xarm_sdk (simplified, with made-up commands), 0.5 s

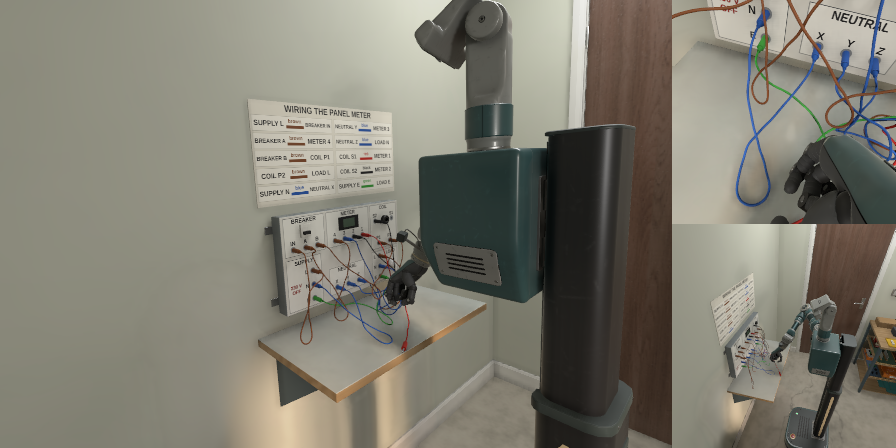R 357 -120 93, -23 42 -88, 95 -8 -29, 11, tips 18 28 106, 18 66 108, 6 44 74, -10 40 66, -21 39 59. Base. Camera -235 580 474, 76 -63 -15, -64 -76 -6
arm.set_servo_cartesian([356.6, -120.4, 93.0, -162.0, -22.6, 78.0])
arm.set_gripper_position(102)
arm.move_thumb(17.6, 28.4, 106.5)
arm.move_index(17.6, 66.0, 107.5)
arm.move_middle(5.9, 43.8, 74.2)
arm.move_ring(-10.3, 39.7, 66.3)
arm.move_little(-21.2, 38.8, 59.3)
base.move(0.0, 0.0, 0.0)

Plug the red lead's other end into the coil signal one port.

arm.set_servo_cartesian([312.9, -103.9, 47.9, -173.2, -28.5, 98.7])
arm.set_gripper_position(100)
arm.move_thumb(17.5, 27.7, 106.2)
arm.move_index(17.5, 65.9, 107.4)
arm.move_middle(5.9, 43.9, 74.3)
arm.move_ring(-10.3, 39.8, 65.9)
arm.move_little(-20.9, 39.1, 58.8)
